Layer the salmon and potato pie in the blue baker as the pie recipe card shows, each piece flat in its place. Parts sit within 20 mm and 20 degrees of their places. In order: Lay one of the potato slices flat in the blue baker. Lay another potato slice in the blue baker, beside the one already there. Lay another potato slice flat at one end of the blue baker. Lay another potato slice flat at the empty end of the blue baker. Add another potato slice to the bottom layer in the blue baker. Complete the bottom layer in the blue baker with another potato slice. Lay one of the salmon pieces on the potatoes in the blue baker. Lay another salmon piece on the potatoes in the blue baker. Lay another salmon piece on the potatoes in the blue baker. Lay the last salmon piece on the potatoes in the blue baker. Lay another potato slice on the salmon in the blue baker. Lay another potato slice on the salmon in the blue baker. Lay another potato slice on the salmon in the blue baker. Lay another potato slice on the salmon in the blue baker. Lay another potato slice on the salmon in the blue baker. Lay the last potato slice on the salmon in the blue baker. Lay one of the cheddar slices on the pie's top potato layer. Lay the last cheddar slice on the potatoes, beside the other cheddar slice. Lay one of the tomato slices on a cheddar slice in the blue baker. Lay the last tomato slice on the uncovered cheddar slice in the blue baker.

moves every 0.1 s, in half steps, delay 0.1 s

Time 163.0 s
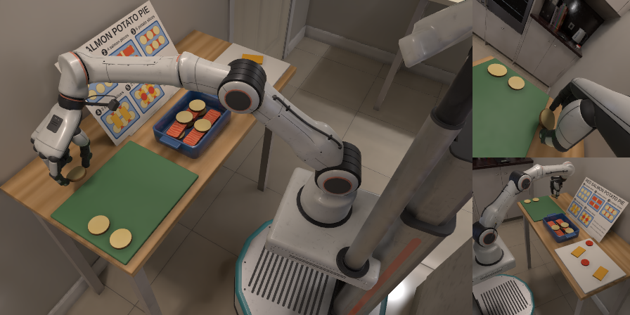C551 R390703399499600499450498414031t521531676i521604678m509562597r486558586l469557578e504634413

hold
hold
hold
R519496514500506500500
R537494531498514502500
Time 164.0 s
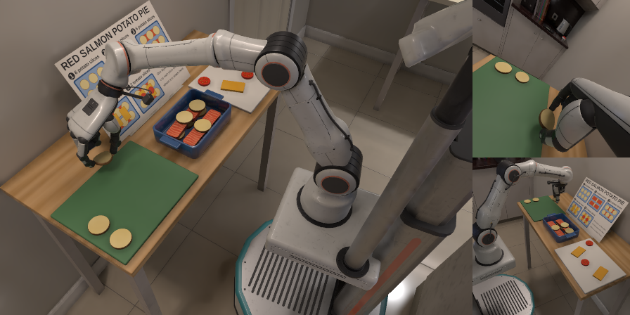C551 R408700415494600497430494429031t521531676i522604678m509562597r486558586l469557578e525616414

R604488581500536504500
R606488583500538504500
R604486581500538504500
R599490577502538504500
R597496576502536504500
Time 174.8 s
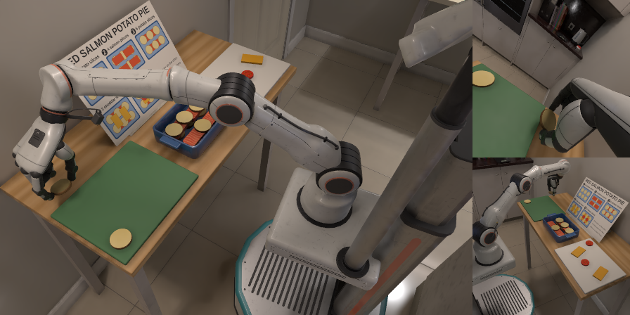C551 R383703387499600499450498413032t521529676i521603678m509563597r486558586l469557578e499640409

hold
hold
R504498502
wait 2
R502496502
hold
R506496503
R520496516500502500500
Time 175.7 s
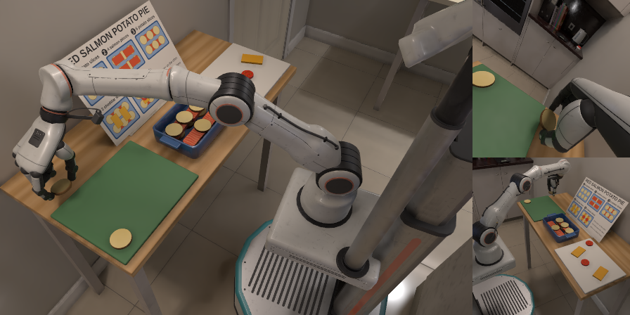C551 R383703387499600499450499413032t521529676i521603678m509563597r486559586l469557578e499640409

R539494533502506502500
R561492549504512502500
R576490559504514502500
R586490569506516501500
R595490578508518501500
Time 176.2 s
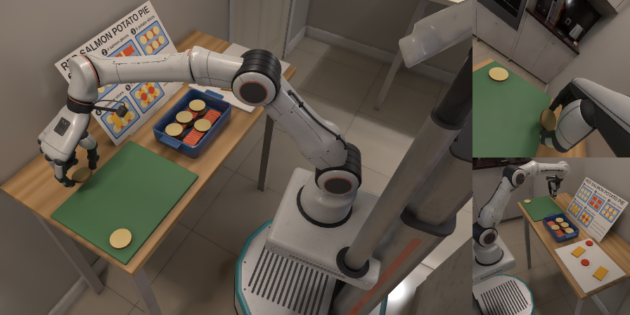C551 R397702399497600502442500418032t521529676i521603678m509563597r486559586l469557578e512625411

R602488583508520501500
R606488587508520499500
R604490585508520499500
R604490587510520497500
R604490587510520497500
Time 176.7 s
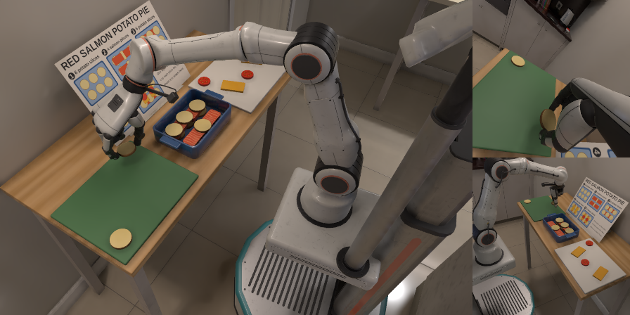C551 R424700422496600509428503431032t521529676i521603678m509563597r486559586l469557578e539608411

R604490587510520497500
R604490585510520497500
R602490585510520495500
R602490587510520495500
R602490587510520495500
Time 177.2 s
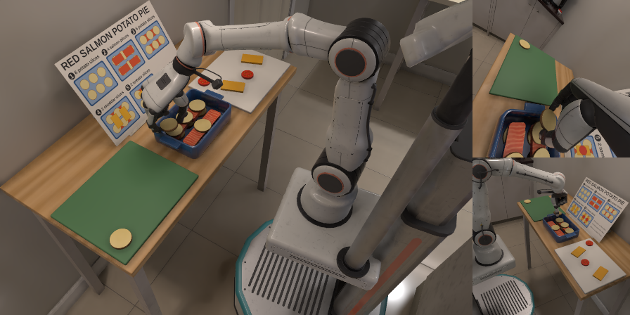C551 R452698446498599517416507447032t521529676i521603678m509563597r486559586l469557578e561602406

R600492585508520495500
R598498584508520495500
R587510573507518493500
R567526558507514493500
R544538540506508495500
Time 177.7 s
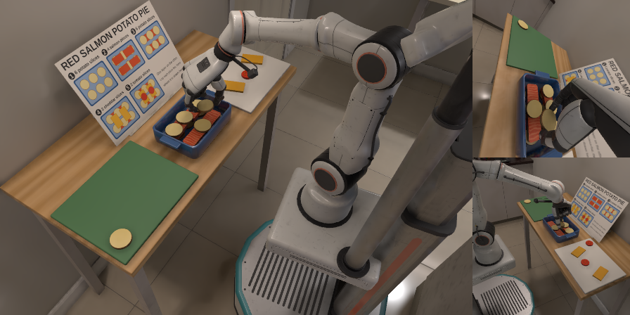C551 R477698468503597522408511463032t521529676i521603678m509563597r486559586l469557578e572602399

R520542518504504496500
R505532506t500503500
R498514500t500500501i501500500m500500503r500500503l500499502
R500502500t500497500i500504500m500501505r500501504
Rt500496500i500505500m500502505r500501505l500500504
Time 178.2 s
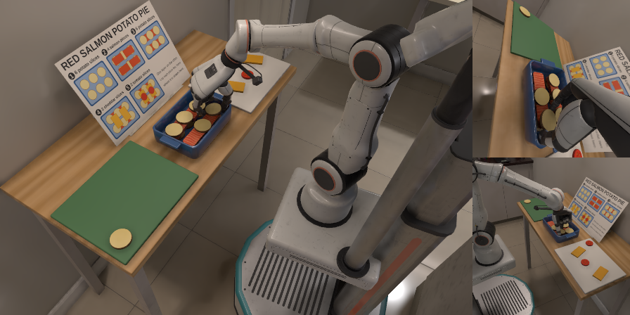C551 R481706471505597524407513466034t521528677i522603678m509562598r486558588l469557579e571602401

Ri500505500m500500503r500500503l501500502
Ri500502500m500500503r500499502l501500502
Rr500499501l501500502
Rm500499503r500499502l500499502
hold
Rm500499501r500499501
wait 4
R500500498
hold
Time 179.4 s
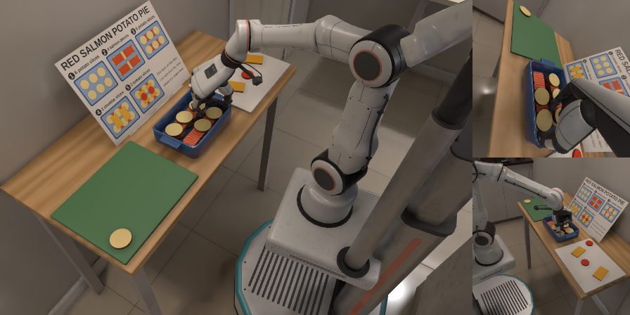C551 R481706472505597524407513466039t521524677i522609678m509562605r486557594l469555584e571602401

hold
R500500500
hold
R500496500
R500476500
R497456494t500504500i500497500
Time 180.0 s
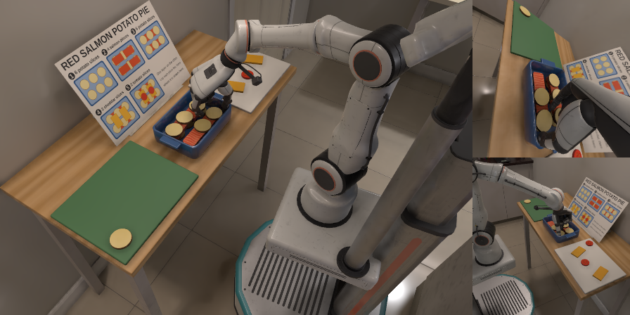C551 R481706471505597524407514466039t521524677i522609678m509562605r486557594l469555584e571602401

R489444469498494500500t500509500i500491500
R477446440496488500500t500513500i500488500
R464468411494484501500t500512500i500488500
R454492390492482501500t500502499i500497499l501500500
R451508378492480501500t500503499i500496499m500500496r500500497l501501497
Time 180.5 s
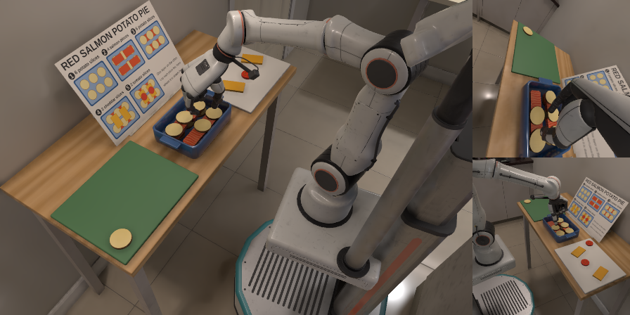C551 R475694456503598522410512457020t521538677i522596678m509562605r486557594l469555584e576602396

R451514378490478503500t500502500i499497500m500500501r500500501l501500500
R451516378490478503500t500502500i500497500m500500499r500500499
R451516380490478503500t500501500i500498500m500500498r500501498l500500499
R451516378488478501500t500501500m500500501r500500501l500500501
R451516380488480501500t500502500i500497500m500500501r499500500l501500500
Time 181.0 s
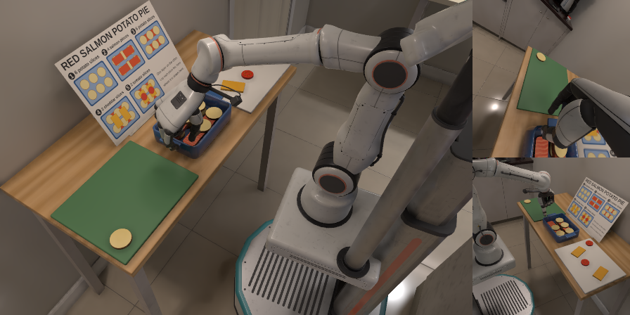C551 R462698423499599516421509440017t521539676i522593678m509562603r486558592l470556583e577602398

R449516378488480501500t500500501i499500500m500500503r500500502l501500502
R451516380488480503500t500501500i500499500m500500501
R451516380488480503500t500503499i500497499m500500497r500500497l500500498
R451516380488480501500t500501500i499500500m500500501r500500501l500500501
R449516380488478501500i499501500r500500501l500500501
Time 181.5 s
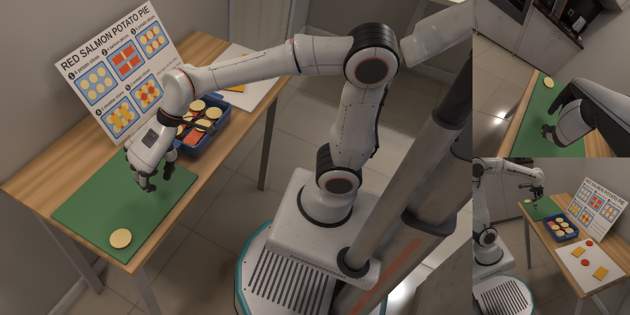C551 R448703390498600508433505425013t522542676i522590677m509562603r486557592l470556583e565602401

R449516380488478501500r500500502
R451516382490480501500
R454516392490482501500
R464512415490486501500
R477506444492492501500
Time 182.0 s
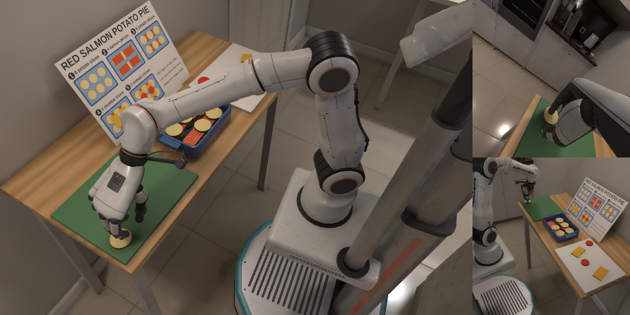C551 R435707358500600501449501414015t521541677i521593678m509561606r486557594l470556585e546605398

R490502473
hold
Ri501500500m499500500
R502498502498500502500
R502500500
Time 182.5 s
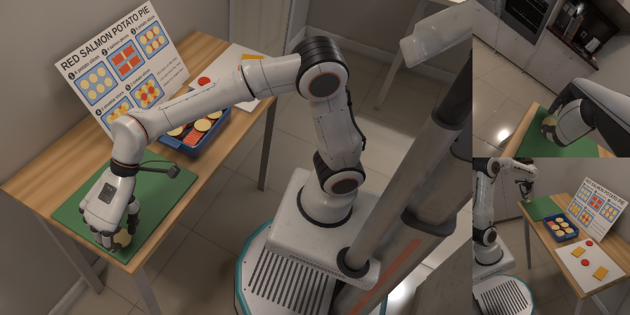C551 R433708353500600499451499413015t521541677i522593678m509561606r486557594l470556585e541607397

R510512499
R514524499
R505522506
R487514515500502500500
R461506532
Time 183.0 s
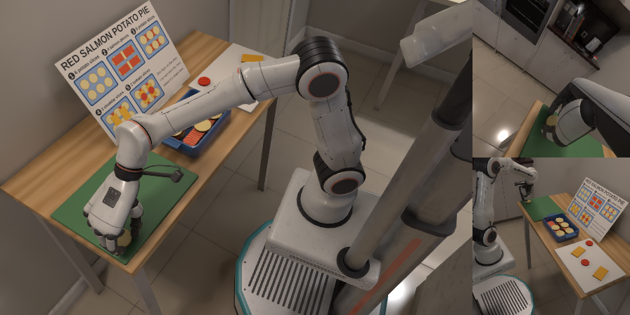C551 R434712353499600499451499413015t521541677i523593678m508561606r486557594l470556585e540607397

R438502546
R425500555i499500500
R421500555i498500501
R421500555
R419500559
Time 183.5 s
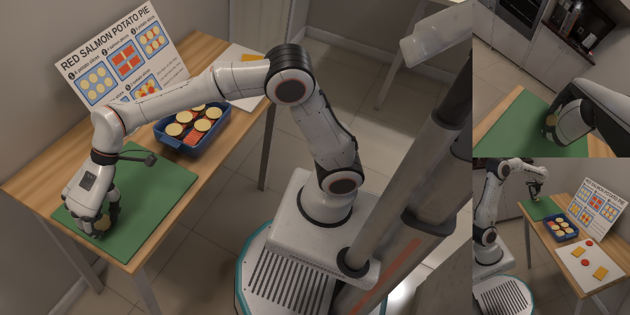C551 R415713365500600499450499413015t522541677i522593678m508561606r486557594l470556585e527614399

R421500557t499499500m500501500
R421500555i499498499
R423500555
R426500553
R440498544
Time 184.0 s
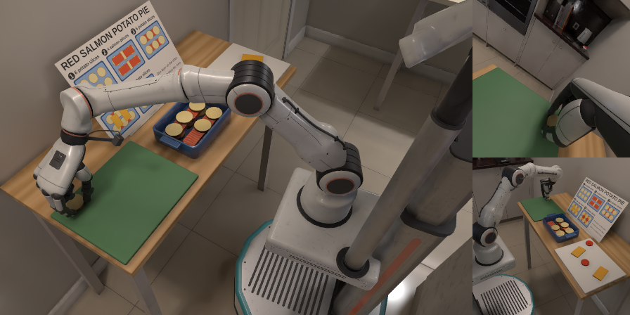C551 R393713380500600499450499413016t521540677i521592678m509562605r486557594l470556585e508628405

R460498530t500498500i499502500
R481498516t500491500i499508500
Rt500484500i500514500
Rt500482499i500514500
R502498500t500488500
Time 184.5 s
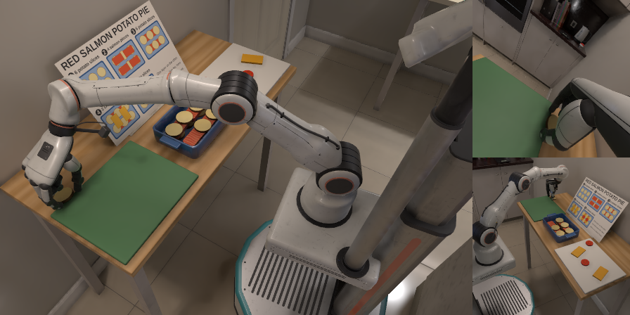C551 R386713385500600499450499413032t521529677i521602678m509562606r486557594l470556585e500638408

Rt501496500
Rt500502501
R502498502t500504500
hold
R500498502t500503500
R496498504
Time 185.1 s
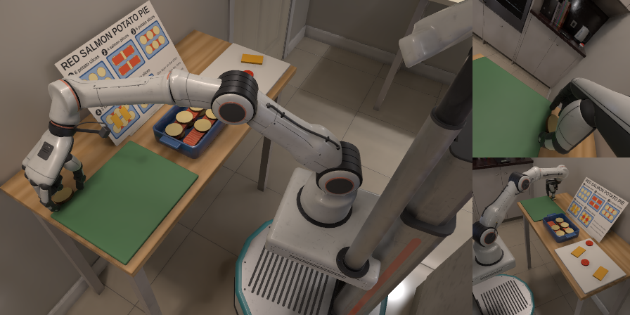C551 R385713385499600499450499413040t521524677i521608678m509562606r486557594l470556585e500638408

R493498507
R491498507
R489498509t500499500
R487500509
R487500509
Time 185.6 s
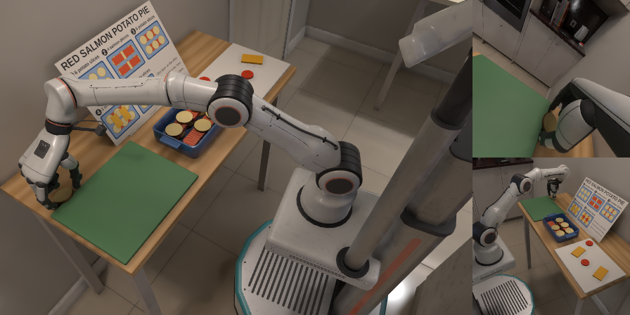C551 R382713387500600499450499413038t522525677i521608678m509562606r486557594l470556585e498641409

R491504509
R495508507
R498510504
R500510502
R502504502
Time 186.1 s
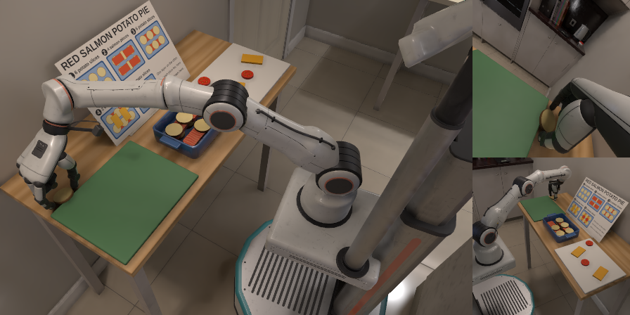C551 R380715388500600499450499413039t522525677i521608678m509562606r486557594l470556585e495646409

hold
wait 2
Rt500504500i500497500
Rt500506500i500494500
hold
Rt500505500i500494500
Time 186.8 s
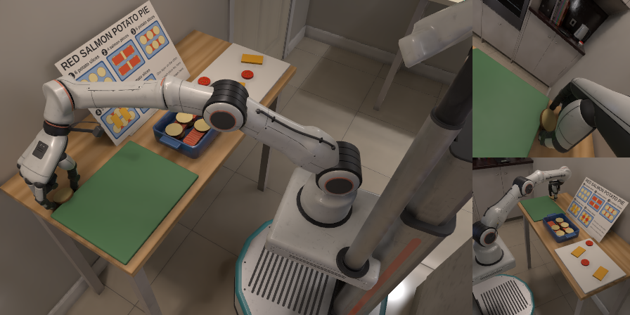C551 R380716388499600499450499413035t522528677i521606678m509562606r486557594l470556585e495646409

Rt500503499i500496499m500500499r500500499l500500499
Rt500505499i500495499m500500496r500500496l501500497
Rt500505499i500495499m500500495l501500496
R502490502m500500495r500500496
R504480500m500500496r500501496l500501497
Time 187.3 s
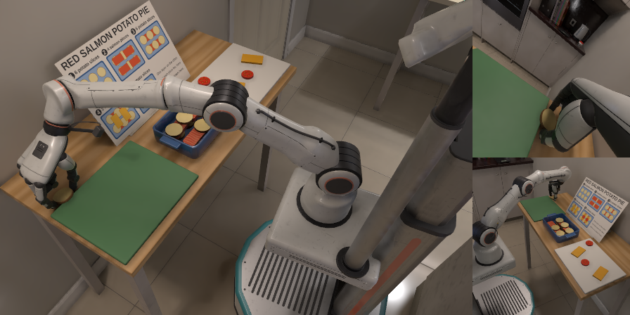C551 R380716388499600499450499413031t521530676i521603678m509562601r486557590l470556582e495646409

R506462499m500500497l500501497
R510448497r500501497
R515444493
R517454490m500500499
R514474495
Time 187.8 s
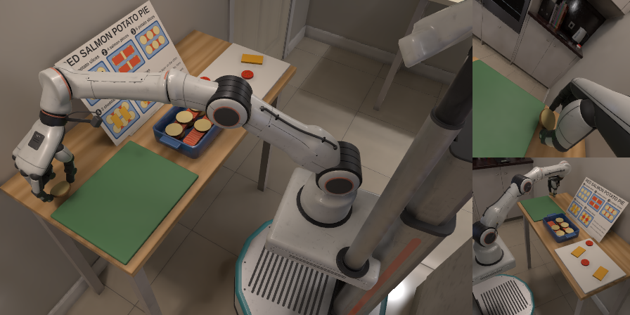C551 R382705387499600499450498413031t521530676i521603678m509562597r486558586l470557578e497642409

hold
hold
hold
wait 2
R504496500
R504496502
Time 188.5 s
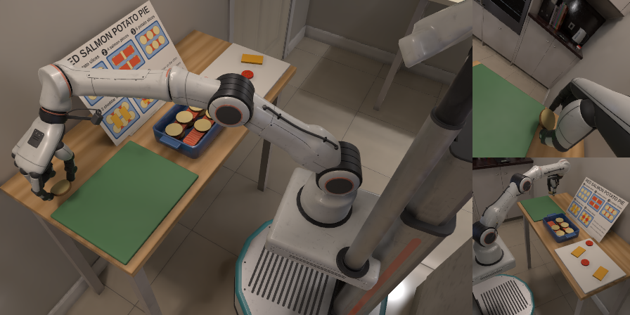C551 R383703387499600499450499413031t521530676i521603678m509562597r486558586l470557578e498640409

R504496502
hold
hold
R521496514498504500500
R543494528496508500500
R564488544496514500500
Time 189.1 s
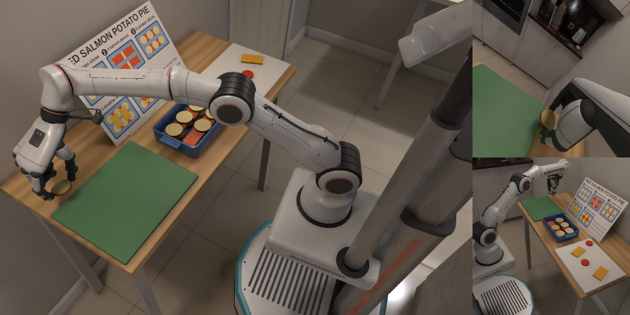C551 R385703388500600499449499414031t521530676i521603678m509562597r486558586l470557578e500638409

R579490553496518498500
R590488562494520499500
R601488569494522499500
R613488578494526497500
R615488578494526497500
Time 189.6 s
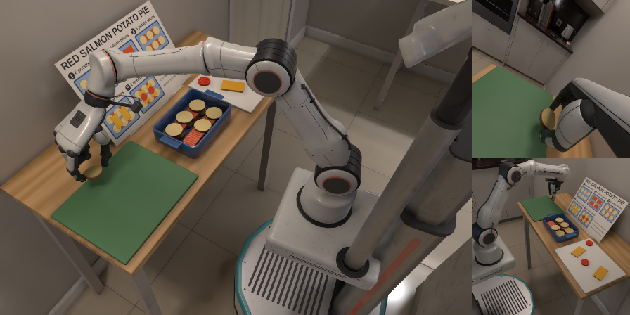C551 R406701403498600494435494424031t521530676i521603678m509562597r486558586l470557578e523617412

R613488578494526497500
R615488578494526497500
R613488576494524497500
R613488578494524497500
R613490576494524497500
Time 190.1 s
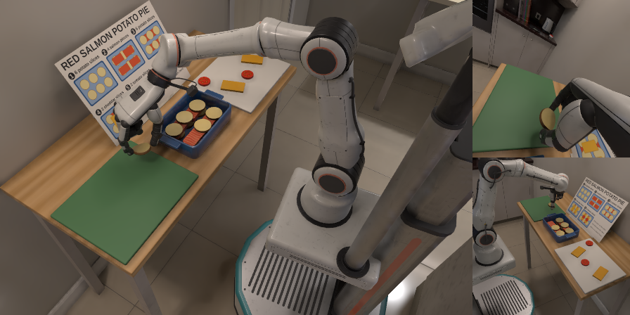C551 R436698423495599487418489444031t521530676i521603678m509562597r486558586l470557578e550605411

R611494576494524497500
R601504569494522497500
R579518553496516496500
R553532535498512496500
R524540516
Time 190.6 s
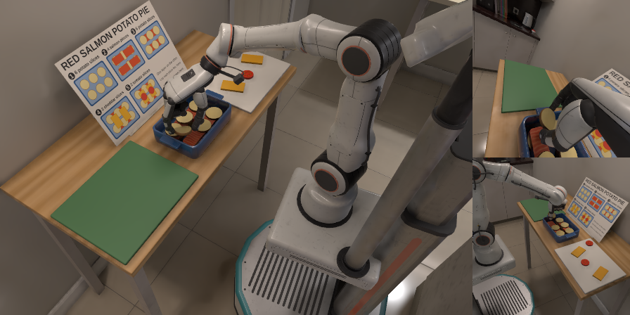C551 R463699442491598482408485463031t521530676i521603678m509562597r486558586l470557578e566602405

R507534505m500500501
R500518500t501500500i501500500m500500503r500500503l501500502
Rt500496500i500503500m500502505r499501505l501499505
R500498500t500495500i500505500m500502505l500499506
Rt500495500i500504500m500500503r500500503l500499504
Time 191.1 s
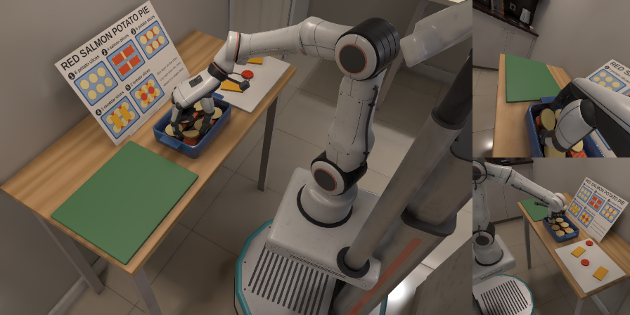C551 R466706444492598482407486466033t522529677i521605678m509562600r486558589l470556580e565602407

Rt500497500m500500503r500499502
Rt500499500m500499502
Rm500499503r500499502
hold
Ri500499500
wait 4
R500500500
hold
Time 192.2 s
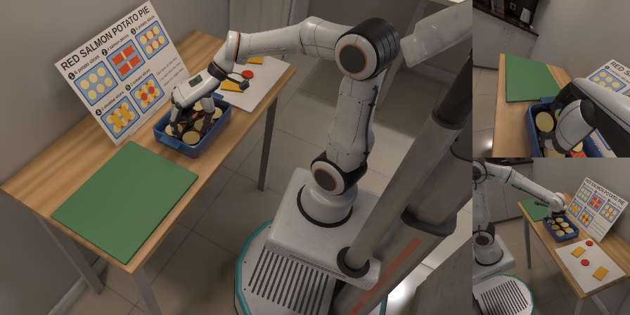C551 R466705444492598482407486465039t521524677i522608678m509562606r486557594l470555584e565602407

hold
R500498500
hold
R500496500
R502484500
R502472500t500503500i500498500
R507470509500510500500m500500499r500500499
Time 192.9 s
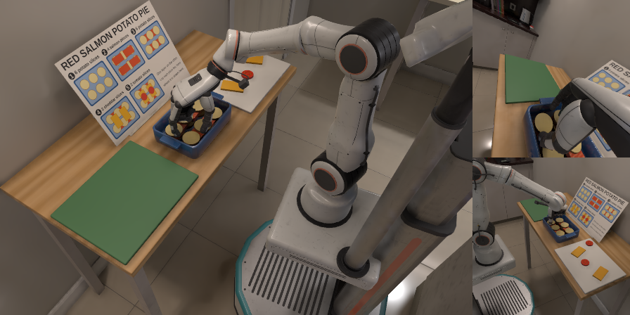C551 R465703444492598482407486465039t521524677i522608678m509562606r486557594l470555584e565602407

R514478523502520500500t500505500i500496500m500500496r500500497l501501497
R524484540504536500500t500501500i500499500m500501500r500499500l501500500
R531488555504550498500t500504500i500496500m500500499r500500499l500500499
R538488565506558495500t500499500i499500500m500500502r500500502l500500502
R540490569506562495500l500500501
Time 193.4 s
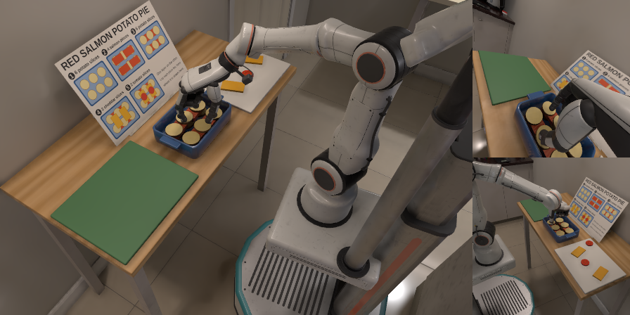C551 R471699454488598486401488495032t521529677i522604678m509562604r486557592l470556583e572602399

R538490569506564495500i500501500
R536492569506562495500m500500501
R534492565507556493500
R531492557505550493500
R527492554505548493500
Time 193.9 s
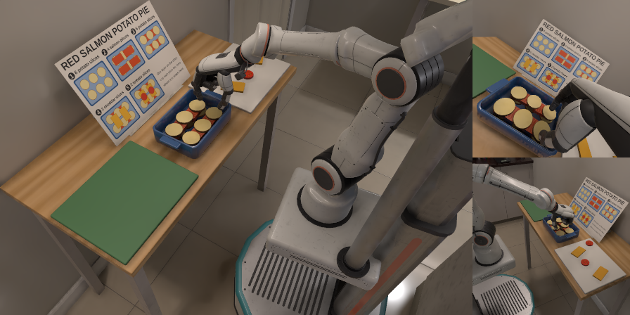C551 R480697473488599495413492548034t521528677i522605678m509562605r486557594l470555584e580603389

R525492550505546493500
R522492548505542493500
R525492550503544494500
R525494550503544494500
R525494550503544494500
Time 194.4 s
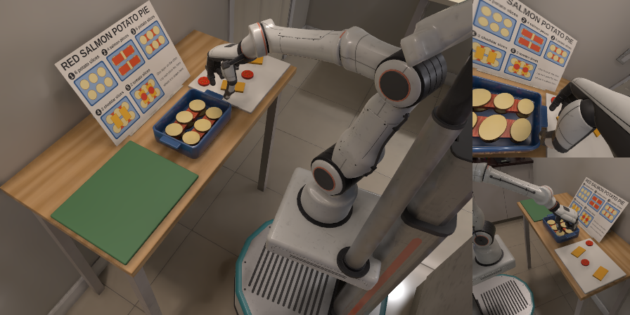C551 R487695487491600500441494580034t521528677i522605678m509562605r486557594l470555584e582603388

R527492556501548494500
R532492565499556492500
R535496571501560492500
R535504573501560492500
R530526566499554492500
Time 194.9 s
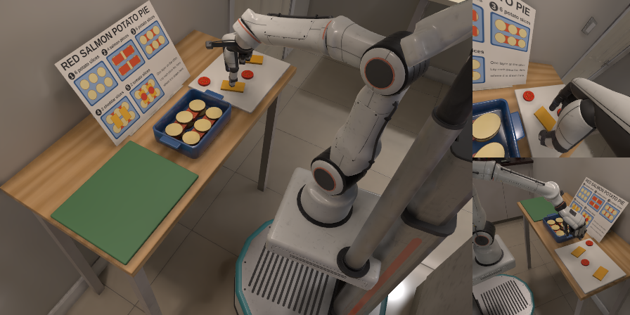C551 R496694503496600502486498599034t521528677i522605678m509562605r486557594l470555584e576602396

R525552552499544492500
R517564533501530494500
R507560513502514496500
R502540502
R502518498
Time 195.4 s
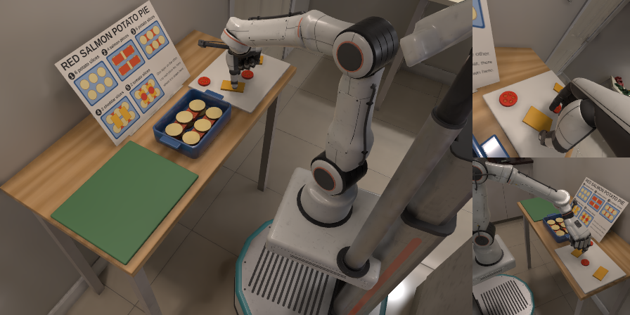C551 R500707513500600501515499599034t521528677i522605678m509562605r486557594l470555584e564602408

hold
hold
hold
R502508500
R504518500
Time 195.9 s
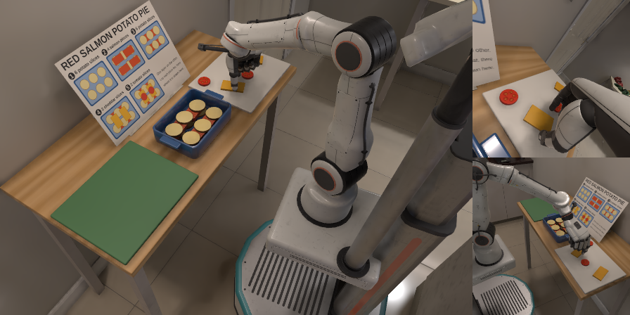C551 R500708513500600502515498599034t521528677i522605678m509562605r486557594l470555584e564602409

R504524498
R504520498
R502512498
hold
hold
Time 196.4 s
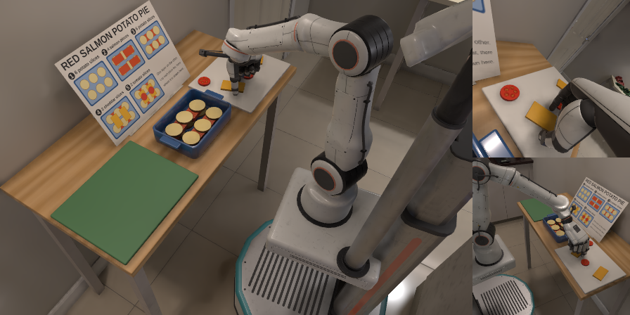C551 R501713513500600501515499599034t521528677i522605678m509562605r486557594l470555584e563603410

Rt500503500i500497500
Rt500505500i500495500
Rt500505500
Rt500504500i500495500
Rt500501500i500498500
Rt500502499i500496499m500500497r500500497l501500498
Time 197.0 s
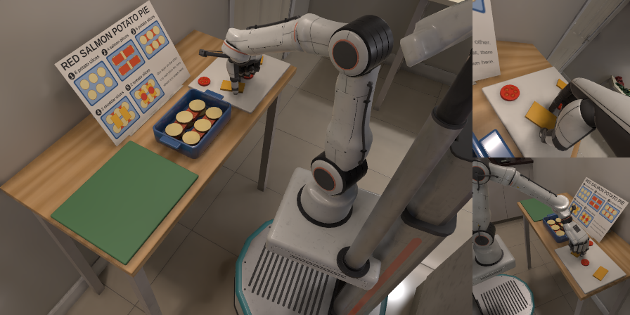C551 R501713513500600501515498599026t522533677i522600678m509562605r486557594l470555584e563603410

Rt499500500i500499500m500501500r499500500l501500500
Rt500502500i500497500m500500498r500500498l500500499
R500498502m500500497r500501498l500501498
R491498515500504500500m500500496r500501496l500501497
R481500532500508500500t500503499i500496499m500500496l501501497
R468502551500512500500r500501497
R460500564500516500500l501500498
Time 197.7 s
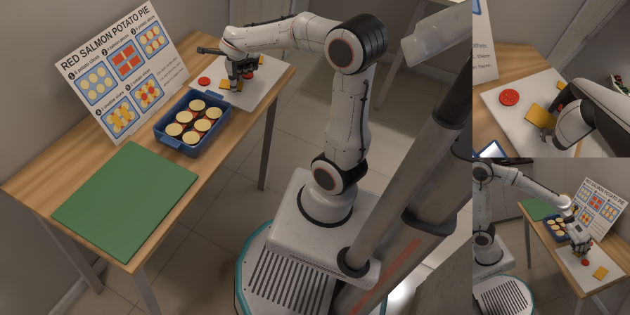C551 R499713516500600501518499598024t521534676i522597678m509562600r486558589l470557581e560603414

R454500568502520500500m500500499
R450500565502522500500
R440500552502524500500
R433500538502526500500
R430500526502524500500
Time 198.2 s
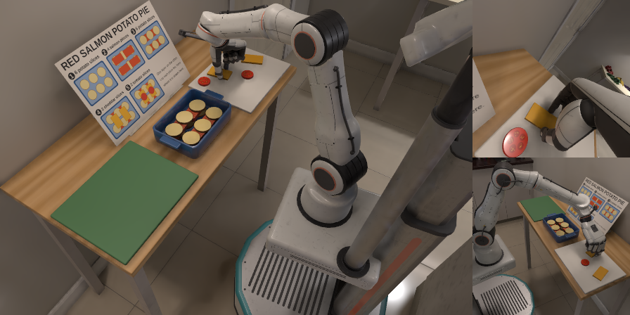C551 R485713533501600500536499593023t521535676i522596678m509562598r486558588l470557579e544611430

R432500522502520500500
R441500519502512500500
R457500518
R481498510t501500500i500501500m500500502r500500501l500500501
Rt500496500i499506500m500500503r500500503l500500502
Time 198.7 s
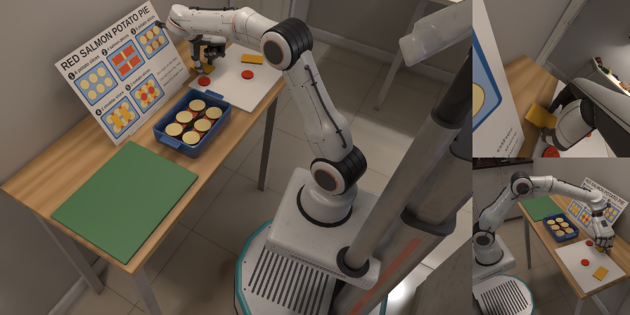C551 R469713540502600501550498586023t521535676i522596678m509562598r486558588l470557579e529623440

Rt500493501i499508501m500499505r500498505l500499505
Ri499508500m500499505l501498504
Ri500504500m499500503r500500503l500500502
Rm499501502l500500501
hold
